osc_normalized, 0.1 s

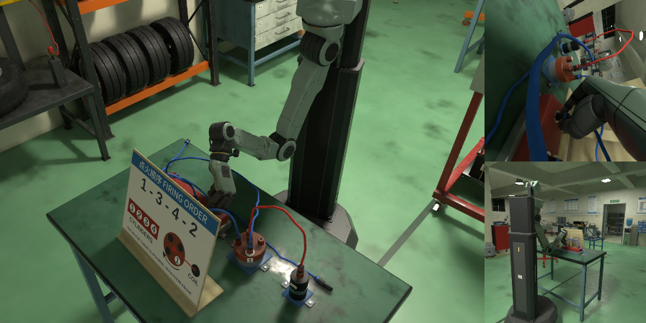R 646 -147 893, 48 -30 -82, 54 84 1, 2, tips 16 42 147, 21 72 149, 8 54 76, -14 52 67. Base. Camera 1470 389 1920, -68 -35 -64, -45 90 -1

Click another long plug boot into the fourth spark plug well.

[0.002, -0.001, 0.020, 0.000, 0.000, 0.000, 1.00, -0.010, -0.081, 0.024, -0.007, 0.094, 0.031, 0.000, 0.000, 0.000, 0.000, 0.000, 0.000, 0.000, 0.000, 0.000]
